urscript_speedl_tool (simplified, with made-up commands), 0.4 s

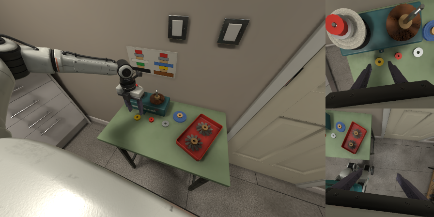R 383 174 34, 0 100 0, 93 0 -38, 128. L -157 477 418, 0 100 0, 94 0 -35, 61. Base. Head 22 48. Camera 547, 0 74 67, 100 0 0

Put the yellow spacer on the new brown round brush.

right: speedl(in_tool([0.000, 0.000, 0.000, 0.00, 0.00, 0.00]), a=5)
right: rq_move(0)
left: speedl(in_tool([-0.004, -0.003, 0.049, 0.00, -0.01, -0.07]), a=5)
left: rq_move(133)
set_base([0.000, 0.000, 0.000])
set_head([0.00, 0.00])
